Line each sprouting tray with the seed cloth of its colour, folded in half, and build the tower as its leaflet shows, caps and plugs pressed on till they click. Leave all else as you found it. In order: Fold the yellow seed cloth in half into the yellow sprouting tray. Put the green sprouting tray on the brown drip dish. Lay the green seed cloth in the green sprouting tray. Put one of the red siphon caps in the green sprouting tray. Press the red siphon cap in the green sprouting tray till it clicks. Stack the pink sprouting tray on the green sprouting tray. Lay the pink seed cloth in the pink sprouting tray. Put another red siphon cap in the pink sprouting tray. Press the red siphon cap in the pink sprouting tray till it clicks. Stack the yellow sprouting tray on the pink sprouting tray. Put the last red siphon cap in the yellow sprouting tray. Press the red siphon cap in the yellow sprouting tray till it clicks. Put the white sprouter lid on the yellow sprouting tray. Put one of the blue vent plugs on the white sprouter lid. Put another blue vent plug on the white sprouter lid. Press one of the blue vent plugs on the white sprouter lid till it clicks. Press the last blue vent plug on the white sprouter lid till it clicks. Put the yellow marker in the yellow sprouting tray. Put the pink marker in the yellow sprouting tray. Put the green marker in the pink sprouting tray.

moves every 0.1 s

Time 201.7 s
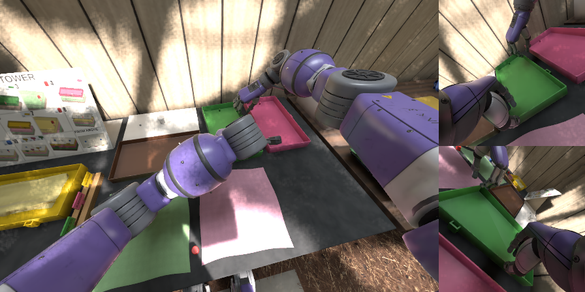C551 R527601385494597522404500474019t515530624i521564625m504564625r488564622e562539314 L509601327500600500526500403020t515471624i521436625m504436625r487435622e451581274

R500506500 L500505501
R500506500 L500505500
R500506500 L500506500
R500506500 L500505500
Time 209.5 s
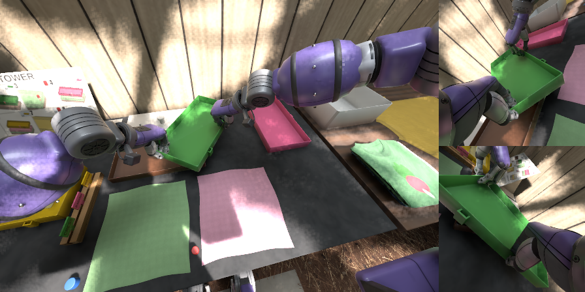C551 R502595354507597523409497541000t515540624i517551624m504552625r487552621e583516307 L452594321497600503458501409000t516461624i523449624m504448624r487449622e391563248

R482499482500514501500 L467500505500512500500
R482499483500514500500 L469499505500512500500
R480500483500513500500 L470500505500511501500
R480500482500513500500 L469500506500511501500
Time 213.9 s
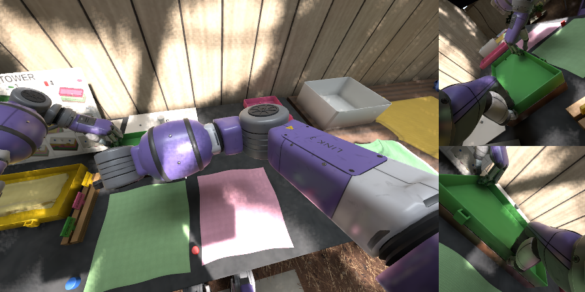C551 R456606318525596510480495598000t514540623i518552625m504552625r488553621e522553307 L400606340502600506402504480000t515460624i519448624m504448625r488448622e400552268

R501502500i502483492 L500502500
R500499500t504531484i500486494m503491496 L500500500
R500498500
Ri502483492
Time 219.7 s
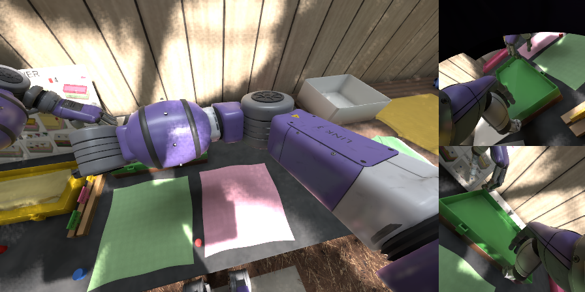C551 R456593318524596510480495598036t515521624i521572625m503572625r487573622e522547310 L400592339502600506402503480035t515479624i521428625m504428625r488427622e397547268

B459527500
B454530500
B452532501
B453532501
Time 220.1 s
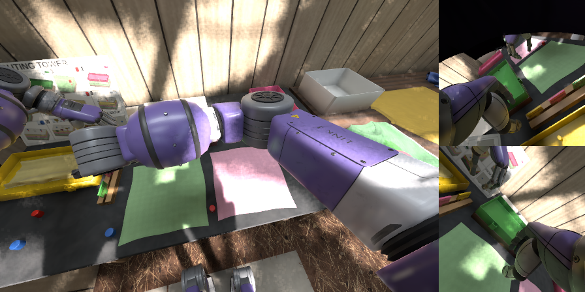C551 R456592318524596510480495598036t515521624i521572625m503572625r487573622e523547312 L400592339502600506402504480035t515479624i521428625m504428625r488427622e397547269

B458529500
R500500500 B466523500
B476516500
B487508500
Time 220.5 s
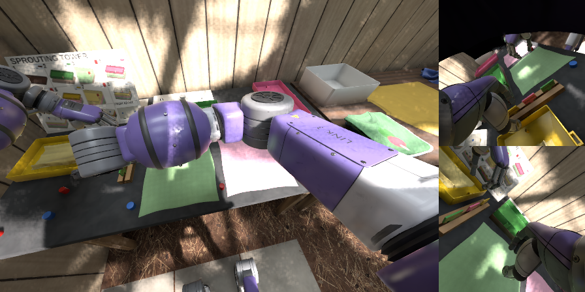C551 R456592318525596510480495598036t515521624i521572625m503572625r487573622e522547310 L400592340503600507402504480035t515479624i521428625m504428625r488427622e397548268

hold
B500500500
hold
B498501500
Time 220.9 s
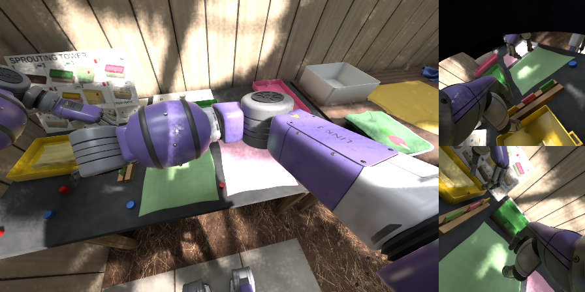C551 R456592318525596510480495598036t515521624i521572625m503572625r487573622e522547309 L400592339502600506402504480035t515479624i521428625m504428625r488427622e396547266

B496502500
B495503500
B495504500
B495504500
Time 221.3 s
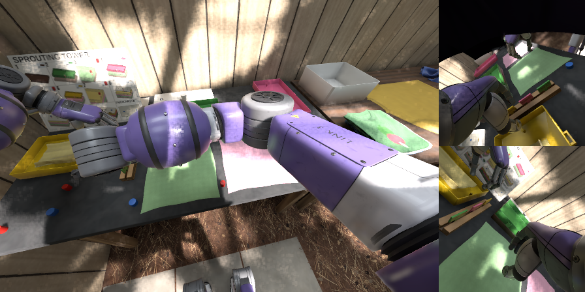C551 R456592318524596510480495598036t515521624i521572625m503572625r487573622e522547309 L400592339502600506402504480035t515479624i521428625m504428625r488427622e396547266

B494504500
B493504500
B493504500
B493505500
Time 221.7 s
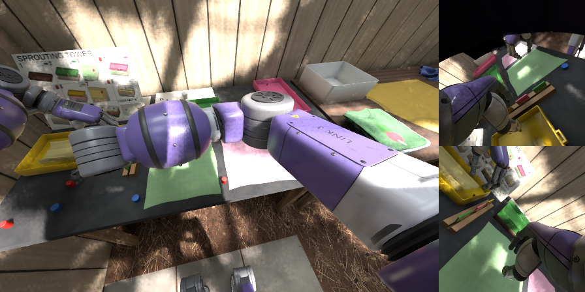C551 R456592318525596510480495598036t515521624i521572625m503572625r487573622e522547309 L400592339502600506402504480035t515479624i521428625m504428625r488427622e396547267

B492506500
B492506500
B492505500
B491505500
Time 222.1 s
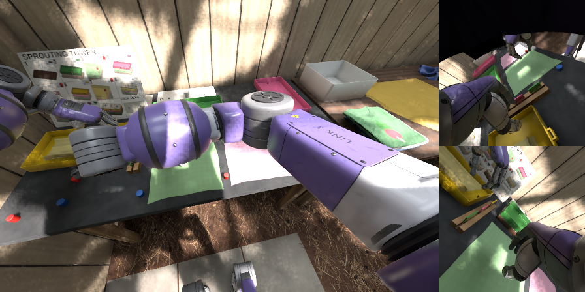C551 R456592318525596510480495598036t515521624i521572625m503572625r487573622e522547309 L400592339502600506402504480035t515479624i521428625m504428625r488427622e397547267

B491506500
B491506500
B491506500
B491506500
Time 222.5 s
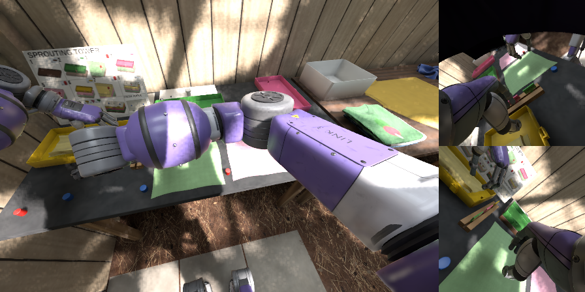C551 R456592318525596510480495598036t515521624i521572625m503572625r487573622e522547309 L400592339502600506402504480035t515479624i521428625m504428625r488427622e397547267

B491506500
B492506500
B492506501
B492505501
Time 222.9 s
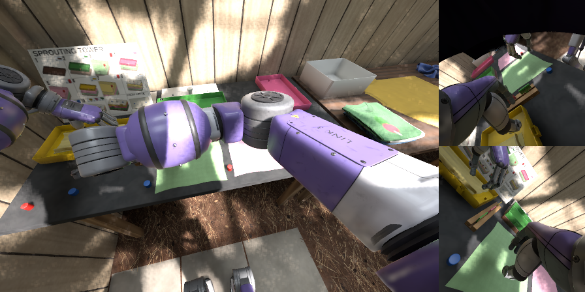C551 R456592318525596510480495598036t515521624i521572625m503572625r487573622e522547309 L400592339502600506402504480035t515479624i521428625m504428625r488427622e397547267

B492505500
B493505499
B493505500
B494504500
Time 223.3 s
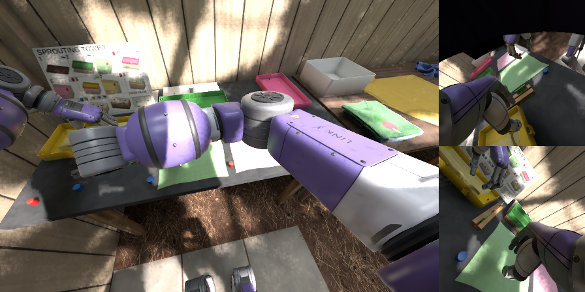C551 R456592318525596510480495598036t515521624i521572625m503572625r487573622e522547309 L400592339502600506402504480035t515479624i521428625m504428625r488427622e397547267

B494503500
B495503500
B496503500
B497503500
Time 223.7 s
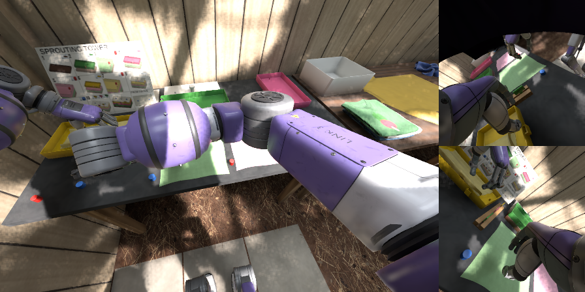C551 R456592318525596510480495598036t515521624i521572625m503572625r487573622e522547309 L400592339502600506402504480035t515479624i521428625m504428625r488427622e396547267

B497502500
hold
B498501500
hold
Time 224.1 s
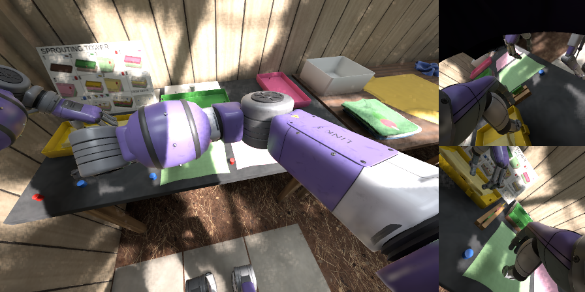C551 R456592318524596510480495598036t515521624i521572625m503572625r487573622e522547309 L400592339502600506402504480035t515479624i521428625m504428625r488427622e396547267

hold
hold
hold
hold
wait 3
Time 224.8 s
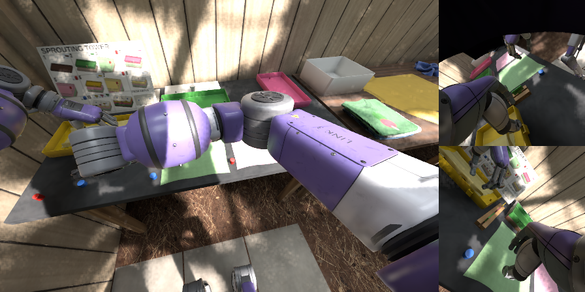C551 R456592318525596510480495598036t515521624i521572625m503572625r487573622e522547309 L400592339502600506402504480035t515479624i521428625m504428625r488427622e396547267

hold
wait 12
R508501501499499501500e510495505 L509501496500493500500
R517501501499498502500e520490509 L518501492499486500500
R521501502499498503500e525493509 L522500489499483500500
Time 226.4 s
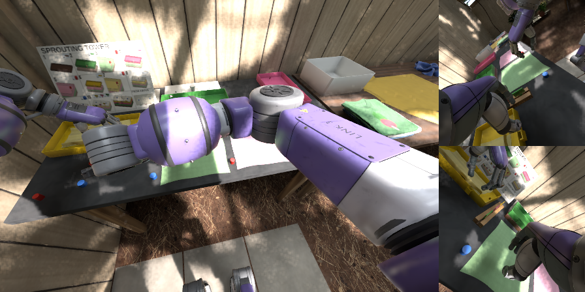C551 R459593318523597510479495598036t515521624i521572625m503572625r487573622e526545311 L404592338501600506405503470035t515479624i521428625m504428625r488427622e393551260

R520501502498498503500e526498507 L523500490500483499500
R519502502498498503500 L522501490500483499500
R520502502499498503500 L521501490499483499500
R520502502499497503500 L522501490499483499500
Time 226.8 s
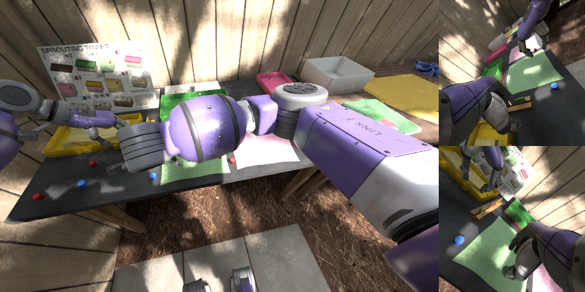C551 R469594319517598508475496597036t515521624i521572625m503572625r487573622e538545313 L415592333500600505417503444035t515479624i521428625m504428625r488427622e387554248

R520501502498497502500 L523500490499484499500
R520501502498498502500 L522500490499484499500
R520502502498498503500 L522501490499483499500
R520502502499498503500e527498500 L522501490499483499500
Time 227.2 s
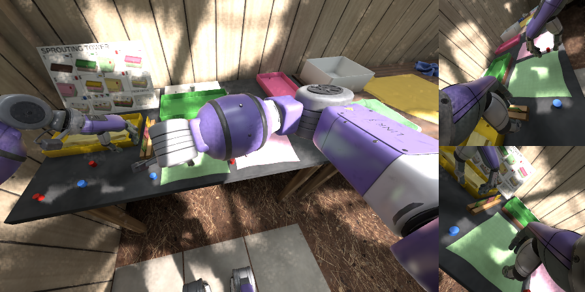C551 R476594320514599506472498596036t515521624i521572625m503572625r487573622e550546314 L423592329500600504431503427035t515479624i521428625m504428625r488427622e385555241

R520502502499498503500 L522501490499483499500
R519501502498498503500 L522501490500483499500
R519502502498498502500 L522501490499483500500
R520502502499498502500 L522501490499484500500
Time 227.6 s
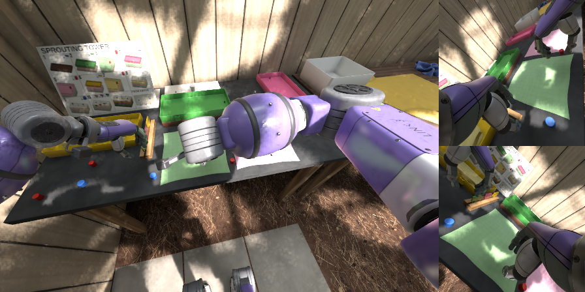C551 R486595320509599505469498595036t515521624i521572625m503572625r487573622e562545313 L434593324499600503455502411035t515479624i521428625m504428625r488427622e384556239

R520502502499498503500 L522501491499484499500
R520501502498498503500 L522501490499483499500
R519502502498498502500 L521501490499483499500
R515507501499498502500 L517507491500486499500e506509505
